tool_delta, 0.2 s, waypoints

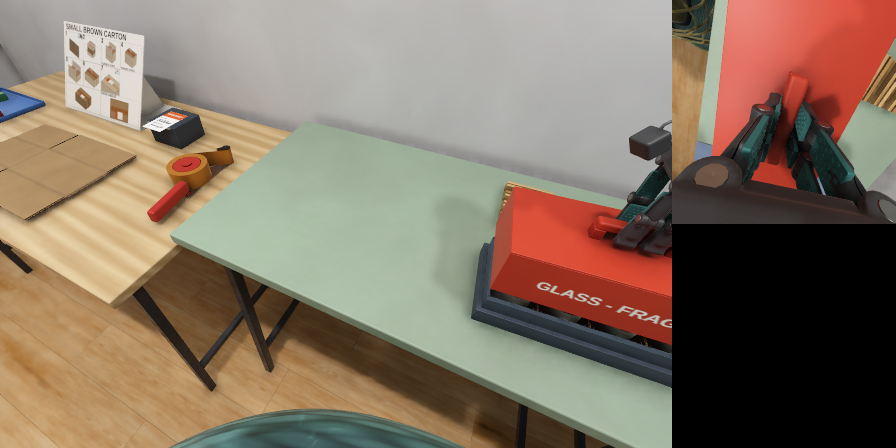R 398 299 289, 0 100 -1, 39 0 92, 17. Base. Camera 497, 0 70 71, 100 0 0

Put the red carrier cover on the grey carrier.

R500500535499501500483 B500500500
